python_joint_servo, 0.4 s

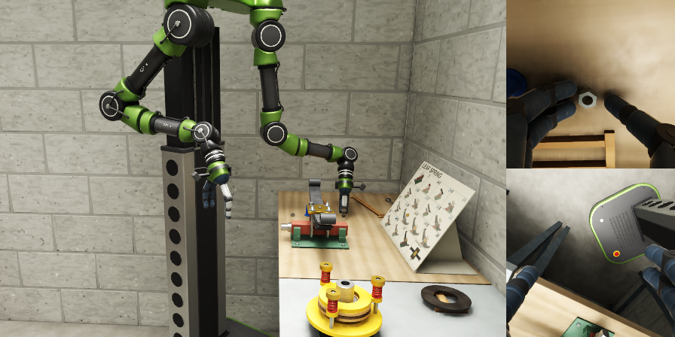R joints -12 -55 137 -26 -51 -136, 193 -234 1018, -1 1 -100, -94 35 1, 103, tips 0 -61 145, 12 59 147, -12 59 147. L joints 44 -1 79 35 -92 66, 358 409 858, -2 4 -100, 39 -92 -4, 27, tips 0 22 145, 12 -22 146, -12 -21 147. Torso joints 830. Base. Camera 976 -1180 1435, -55 80 -23, 82 57 1
right.servo_j([-0.216, -0.955, 2.392, -0.462, -0.887, -2.369])
right.gripper.move(0.103)
right.move_thumb(0.000, -0.061, 0.145)
right.move_index(0.012, 0.059, 0.147)
right.move_middle(-0.012, 0.059, 0.147)
left.servo_j([0.766, -0.026, 1.373, 0.608, -1.612, 1.145])
left.gripper.move(0.027)
left.move_thumb(0.000, 0.022, 0.145)
left.move_index(0.012, -0.022, 0.146)
left.move_middle(-0.012, -0.021, 0.147)
torso.move(0.830)
base.move(0.000, 0.000, 0.000)

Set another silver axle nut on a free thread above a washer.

right.servo_j([-0.230, -0.953, 2.392, -0.470, -0.896, -2.355])
right.move_index(0.012, 0.059, 0.146)
right.move_middle(-0.012, 0.059, 0.146)
left.servo_j([0.767, -0.022, 1.352, 0.606, -1.597, 1.134])
left.gripper.move(0.005)
left.move_thumb(0.000, 0.018, 0.145)
left.move_index(0.012, -0.018, 0.146)
left.move_middle(-0.012, -0.015, 0.146)
